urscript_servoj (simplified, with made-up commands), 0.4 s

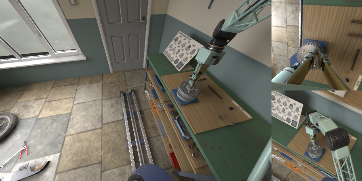R joints -32 38 90 2 62 -35, 683 416 148, -16 -6 -98, 90 -42 -12, 13. Torso joints 42. Camera 25 272 647, 38 52 -77, 81 -59 0
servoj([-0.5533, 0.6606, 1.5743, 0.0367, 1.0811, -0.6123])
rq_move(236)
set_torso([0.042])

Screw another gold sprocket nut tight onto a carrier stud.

servoj([-0.5546, 0.6601, 1.5748, 0.0346, 1.0776, 0.0429])
rq_move(239)
